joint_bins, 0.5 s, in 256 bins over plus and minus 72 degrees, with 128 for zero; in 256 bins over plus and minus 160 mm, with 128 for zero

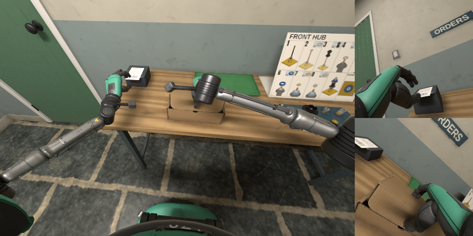R joints 70 32 -76 108 19 -82 76, 551 -36 120, 23 0 -97, 97 -4 23, 69, tips 15 6 124, 24 89 125, 6 90 124, -10 41 62, -22 40 56. L joints 27 50 -41 95 -65 -36 133, 646 284 122, 87 -12 -48, -50 -26 -83, 22, tips 15 -29 124, 23 -65 125, 7 -65 125, -10 -40 66, -21 -39 60. Torso joints 243. Base. Head 5 45. Camera 132 7 508, 62 6 -79, 8 -100 -1

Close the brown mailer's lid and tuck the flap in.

128 128 128 128 128 128 128 142 128 128 128 128 128 128 128 128 128 128 128 126 128 128 126 134 128 124 116 99 132 134 59 128 128 128 128 128 128 128 128 128 128 128 128 128 128 128 128 128 128 128 128 128
